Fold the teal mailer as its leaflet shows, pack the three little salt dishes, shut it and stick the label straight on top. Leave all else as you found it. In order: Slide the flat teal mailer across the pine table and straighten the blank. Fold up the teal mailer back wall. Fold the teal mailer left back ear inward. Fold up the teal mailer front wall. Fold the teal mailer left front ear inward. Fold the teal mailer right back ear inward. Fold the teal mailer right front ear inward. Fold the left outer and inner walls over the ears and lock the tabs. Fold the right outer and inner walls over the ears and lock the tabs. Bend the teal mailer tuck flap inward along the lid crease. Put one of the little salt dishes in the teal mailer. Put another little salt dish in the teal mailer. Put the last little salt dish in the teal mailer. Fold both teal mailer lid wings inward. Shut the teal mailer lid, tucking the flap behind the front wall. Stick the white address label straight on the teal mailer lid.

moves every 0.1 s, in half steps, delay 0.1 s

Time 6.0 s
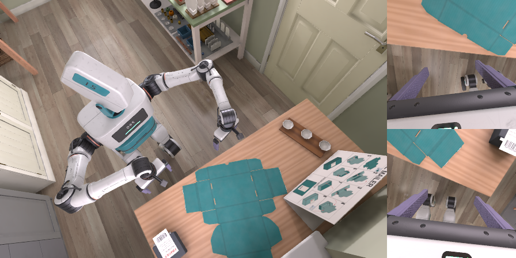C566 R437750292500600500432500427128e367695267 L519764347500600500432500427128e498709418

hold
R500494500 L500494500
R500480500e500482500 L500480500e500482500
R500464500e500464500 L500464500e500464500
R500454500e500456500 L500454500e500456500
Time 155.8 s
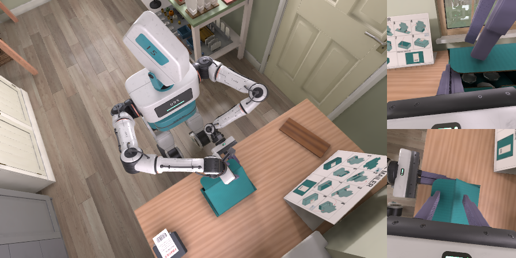C566 R525755302537592512553490416063e425692301 L538768304554520418418494444001e559714385

hold
L500498500500500500500
hold
hold
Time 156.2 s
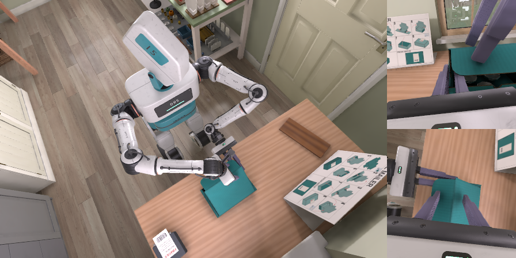C566 R524756301537592512553490416063e425692301 L538768304554519418418495444013e559715385

hold
hold
L484490533505500503500
L471484565510500508500e510486516
L490486560519500512500e521468536
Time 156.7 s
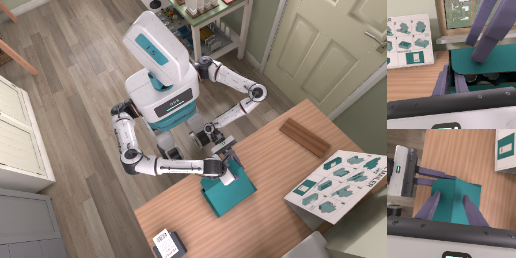C566 R524756302537592513553490416063e425692301 L535767309554522419417495444013e560713387

L516490539529500515500e532454560
L529494526532500521500e534450576
L531498515532502521500e530454579
L533502494529506524500e523466575
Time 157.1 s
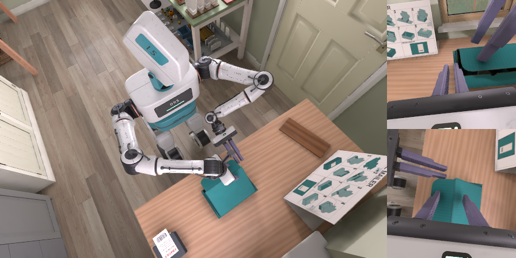C566 R524757301537592512553490416063e425693301 L539765317549544425418496443013e567703402

L536506472525510527500e517474566
L538510455521512528500
L536510448519514528500
L538510445519516528500
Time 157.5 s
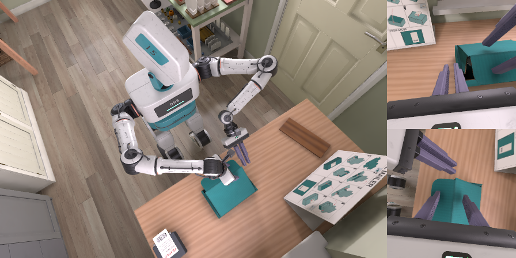C566 R524756301537592512552490416063e425692301 L547766310533566432415489448013e569699412

L538510445519516528500
L536512446517514529500
L536510446517514529500
L540510445519514528500
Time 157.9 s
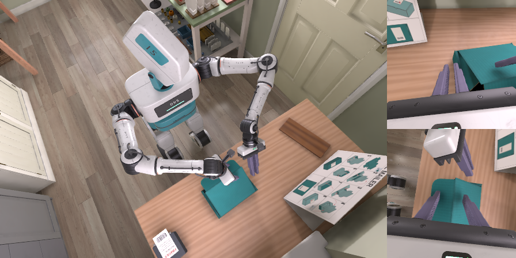C566 R524756301537592512552490415063e425692301 L555769298510579440414477455013e568700408

L538510445519516526500
L531510453514514523500
L527508460511510520500
L522506464511508518540
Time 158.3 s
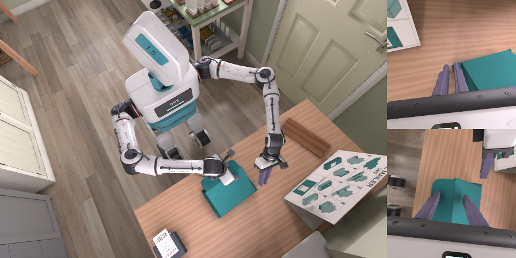C566 R524756301537592512552490415063e425692301 L563770287488586451415465461013e563708393

L495514462507506511540
L466524461502502501540e468512456
L451528461500498498540e475506467
L449530461500498498540e473510468
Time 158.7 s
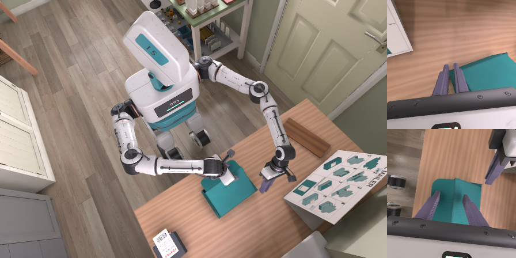C566 R524756301537592512552490416063e425692301 L559774279479587456416461462026e556712381

L451530461500500498540e469512467
L449528461500500500526e465512466
L443524469
L441522478
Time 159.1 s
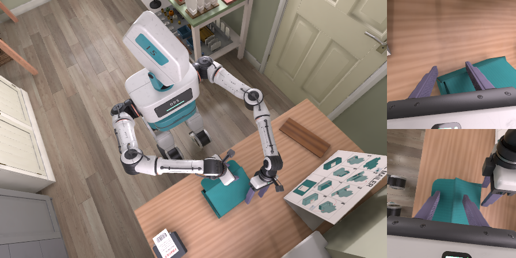C566 R524756301537592512552490415063e425693301 L547781270480587456416461462080e549715374

L462514489
L484508496
hold
hold
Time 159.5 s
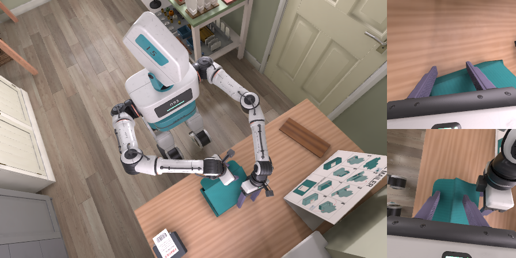C566 R524756301537592512553490416063e425693301 L541783268480587456416462462080e547715372

R501508496500500500495
R500514492498500500489
R500514492493500498500
R500510494488500493493
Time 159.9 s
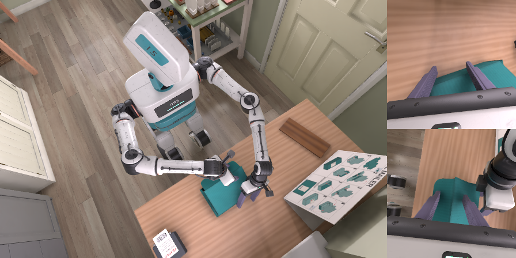C566 R525758301537592511553489416052e424693300 L541783268480587456416461462080e547716372

R502512493481500488500e477478498
R502514493473500484495
R500512494471500483500 L499500502
R500512494471500483495
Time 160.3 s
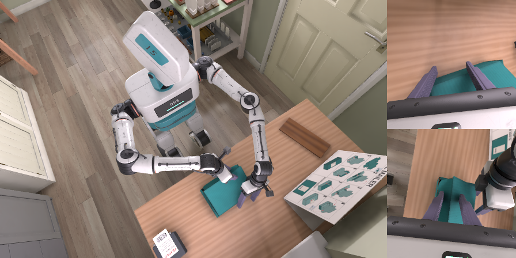C566 R525760300546589497551471419042e419688300 L541783268480587455416461462080e547715372

R500510494473500484500
R501510496476500485500
R501508496485500491500
hold
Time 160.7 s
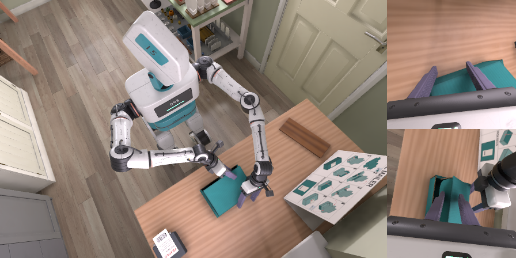C566 R525762300556581482546451426037e417683302 L541783268480587455416461462080e547715372

Re503494505
hold
hold
R499512496488500495500
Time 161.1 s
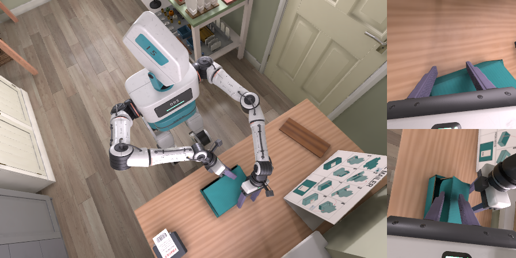C566 R525762300556581482546451426037e417682303 L541783268480587455416461462080e547715372

R496524499481500488500
R495530503478498487500
R497526503481498490524
R496516501498498500500
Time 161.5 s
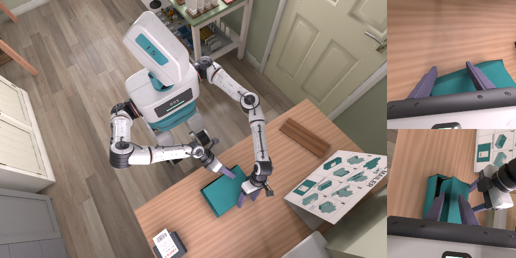C566 R524766301562574474544440433037e418681304 L541783268480587455416461461080e547715372

R496504501517500510500
R496498501525502516500e497506495
R497496503527500518500
R498498507527500518500
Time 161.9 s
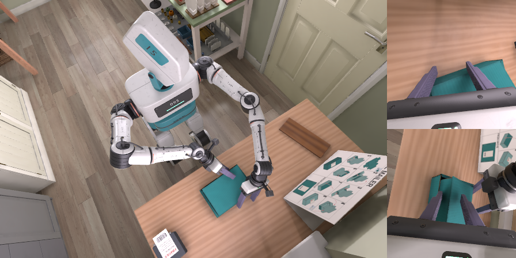C566 R523767302556581482548451427061e417683302 L540783268480587455416461462080e547715372

R496500507527500518500
R494500510527500518500
R494504510529500517500
R495518512527500516500
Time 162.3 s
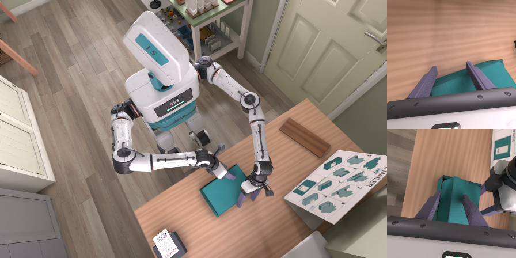C566 R522766303544590500553474419062e419690299 L540783268480587456416461462080e547715372

R495532512522500515500
R496540509515500509500e516524498
R498542507e508516498
R499534502
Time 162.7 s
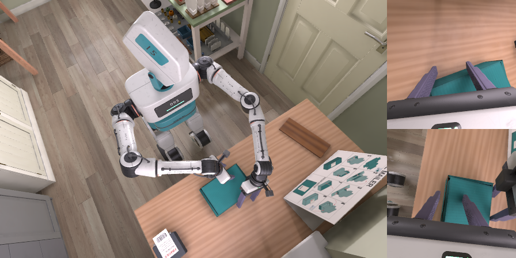C566 R521773305537592513554490417061e423696298 L540783268480587456416461462080e547715372

R500526500
R500514500
hold
R498504500
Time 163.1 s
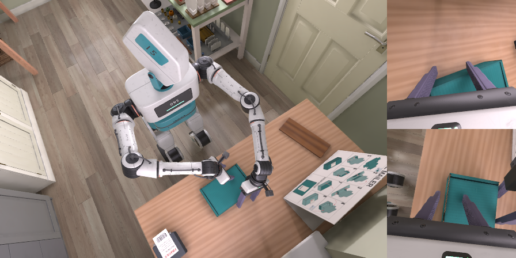C566 R521776305538592512554489417062e423698298 L540783268480587456416461462080e547715372

R498498500
R498496500
hold
hold
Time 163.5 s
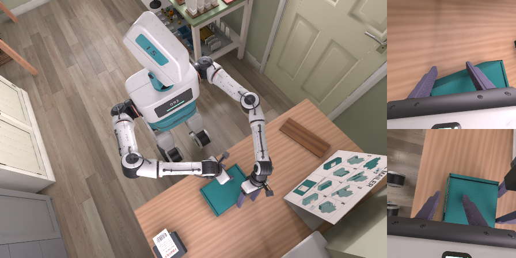C566 R521776305537592512554490417061e423697298 L540783268480587456416461462080e547715372

hold
R485458489498500500500
R465424476496500499500
R440438459489502497500e433454494
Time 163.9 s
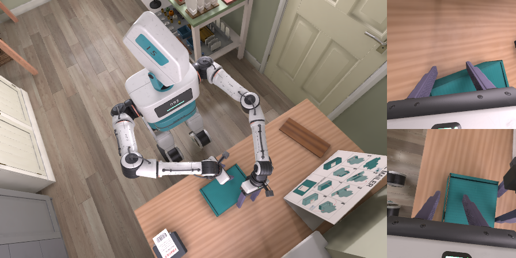C566 R519769304537592511554488417061e418694298 L541783268480587456416461462080e547715372

R423474447481504497500e418458494 L502494500
R415492439476504496500e410470496 L507456504
R412500438476504496472e409480498 L513418511498502499500
R412502438476506496500e410484502 L515416519490510494500
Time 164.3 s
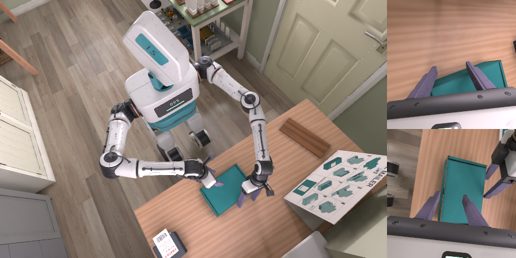C566 R504764293540592499552476418061e404687297 L541779268480587456416461462080e548713373

R413502439474506496500e413490507 L510438524485518489500
R413502439474504496500e412496512 L507464527480524486500
R412500438474504496500e410512510 L502480526478526485460
R414502437476506496500e407536507 L502490524478526487460
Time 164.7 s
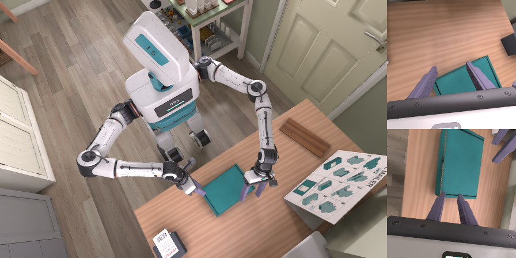C566 R482764278544587478547457423033e378686298 L544764274480583447408465480080e559705386

R412504438477506498500e407550509 L500496525478528487460
R412502438475504498500e407554517 L500498525478528485500
R412502438474506496500e409560525 L500498525478526485460
R414502437474506496500 L500498525480526486461
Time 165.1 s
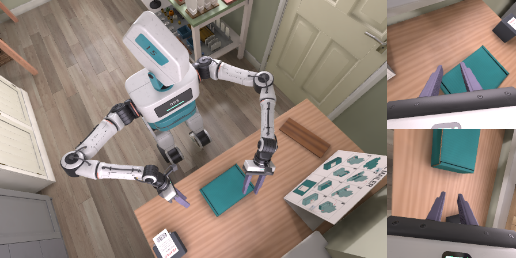C566 R463764264546580460542441431033e357699302 L544763280478575438403475505031e566708397

R414502437474504496500 L500498525480526486500
R414502437474504496500 L500498525478526487500
R412502438474506496500 L500498525478526485500
R412502438476506496500 L500498525478526485500
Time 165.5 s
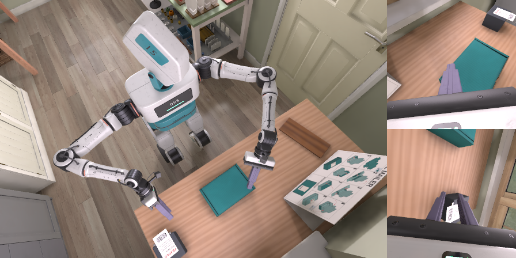C566 R446764252547570446538429441033e343708309 L544763284473568432404487524000e569712405

R417502442476506496500 L501498522480526486500
R450500465485504498500 L501498514488516493500
R483500488
hold
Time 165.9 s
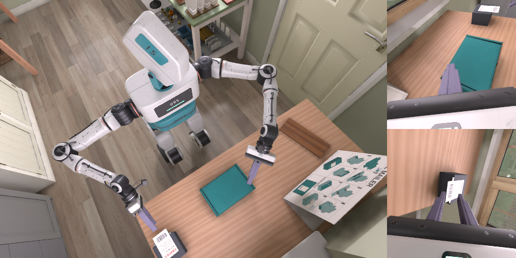C566 R430765240547559434534419452033e333717319 L544762289468561428409500541000e572717412

hold
hold
R502500501
R505508495495500497500
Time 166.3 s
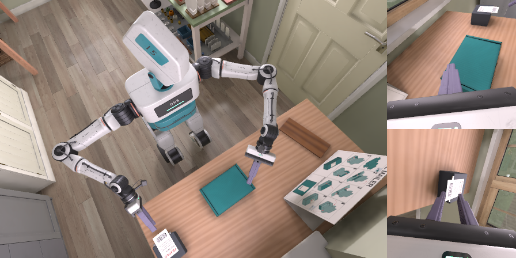C566 R430765240546559434534419452033e333717319 L544762289468561428409500541000e572717412

R510524483487500491500
R513534476482500486500
R515536476480500484500
R520534474483500490500
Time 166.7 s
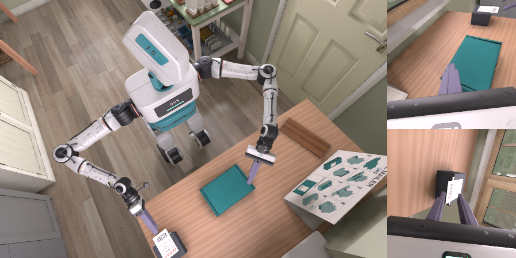C566 R433771236551546428526411462033e335718317 L544762289468561428409500541000e572717412

R527528468
R524516471498500499500
R511506485
hold
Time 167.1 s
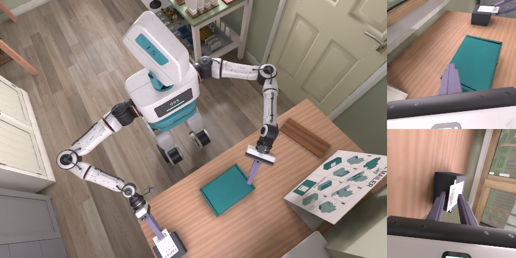C566 R437776230552543426525410465033e340717311 L544762289468561428409500541000e572717412

hold
R498500500500500500466
hold
hold
hold
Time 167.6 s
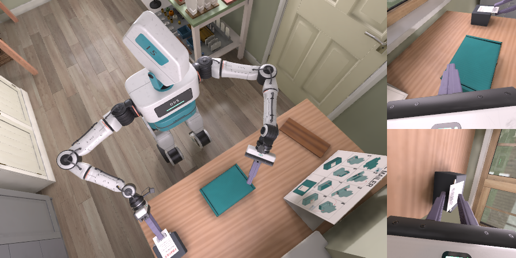C566 R437775230552543426524410465033e340717311 L544762289468561428409500541000e572717412

hold
hold
hold
R499518502
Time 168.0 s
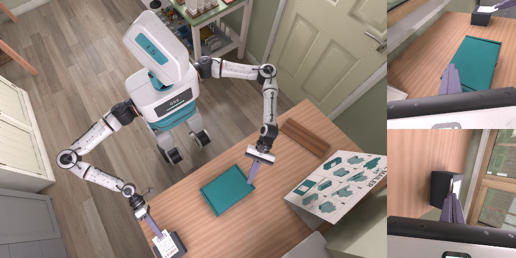C566 R437773230552541425524409467000e340717311 L544762289468561428409500541000e572717412

hold
hold
R497504505
R496490507
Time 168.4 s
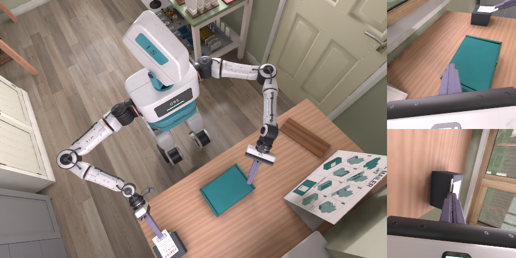C566 R437773230552540425524409467000e340717311 L544762289468561428409500541000e572717412

R494476510
R496462509
R517448516
R539434531 L500502500
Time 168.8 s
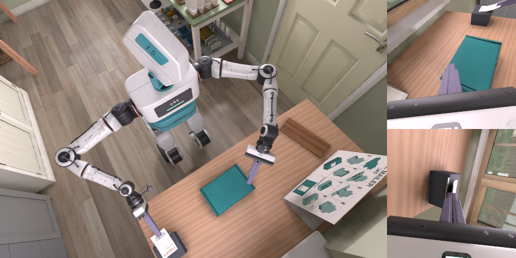C566 R437767232552543426524410465000e337716314 L544762289468561428409500541000e572717412

R557446547
R568470559
R572490566498502499500
R573500568
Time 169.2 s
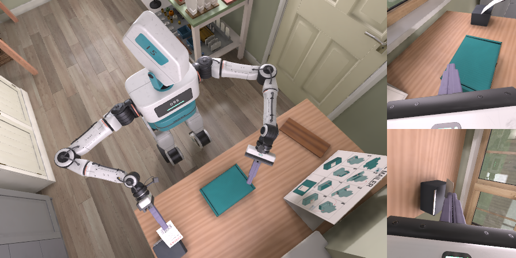C566 R450758243552543426525410465000e345712307 L544762289468561428409500541000e572717412

R575502568497502497500
R575500568
R575500568498502499500e595486449
R573502568e606486455
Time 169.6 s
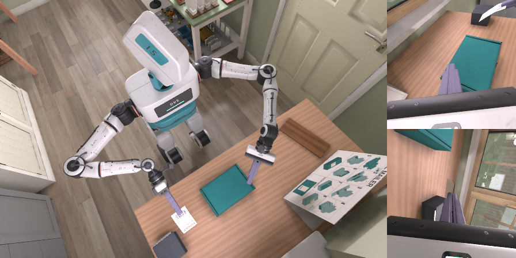C566 R466758259551540424522408467000e363710296 L544762289468561428409500541000e572717412

R573502568498502499500e616492463
R574502566e621498472
R578502563495500497500e623508481
R581504558493500496500e628512493
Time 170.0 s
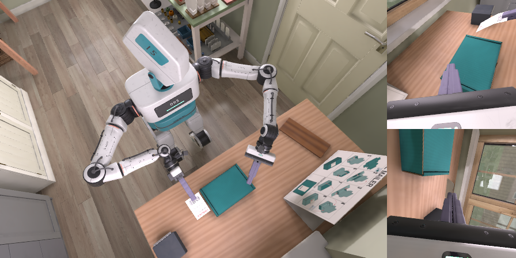C566 R482758274551538423521408468000e390710290 L544762289468561428409500541000e572717412

R586510548490500494500
R591512541490500492500
R592514539488500493500
R587514536488500493500e602528528
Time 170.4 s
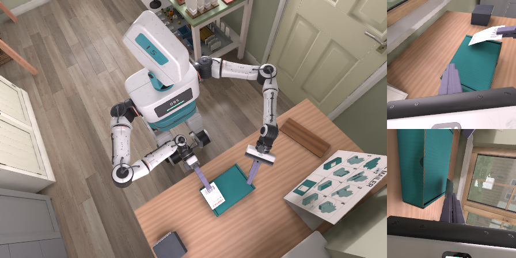C566 R501760284552530420516405475000e416716293 L544762289468562428409500541000e572717412

R553522522493498496500
R517530508498498499500
R499532502
R494532508
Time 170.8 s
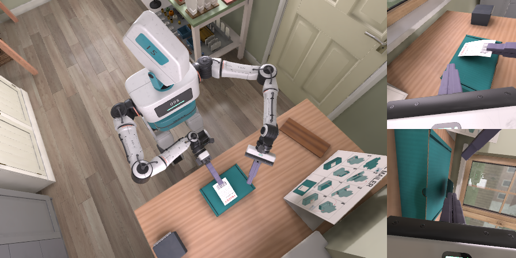C566 R511765289553524419513403480000e425721296 L544762289468561428409500541000e572717412

R492532510
R494530510
R495518505
hold
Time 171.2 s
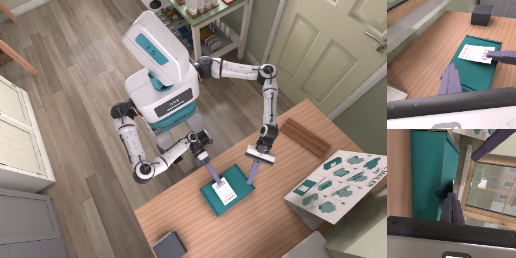C566 R510772290553524419513403480000e426725296 L544762289468561428409500541000e572717412

hold
hold
L468504473
L437508448500502500500
